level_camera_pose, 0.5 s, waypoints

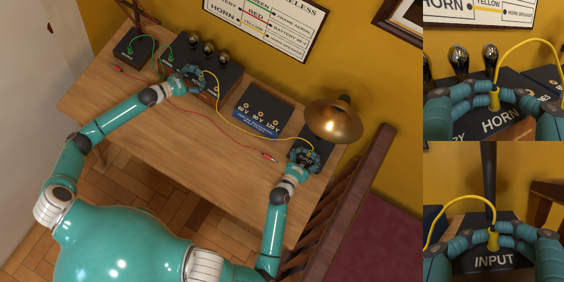R 467 1668 594, 58 17 80, 81 -5 -58, 7, tips 0 -14 129, 12 9 130, -12 12 131. L 59 1618 876, 85 15 50, 50 6 -87, 8, tips 0 14 130, 12 -9 131, -12 -11 131. Base. Camera 1743, 5 93 35, 100 -6 0
R617917398558517580581495442007t500500500i500500500m500500500 L515904469585515550550506413008t500500500i500500500m500500500 B500500500

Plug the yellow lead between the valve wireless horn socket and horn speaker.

R616917397558517580581495442032t500488502i500516500m500513499 L514904469585514550550505413032t500512501i500485500m500487499
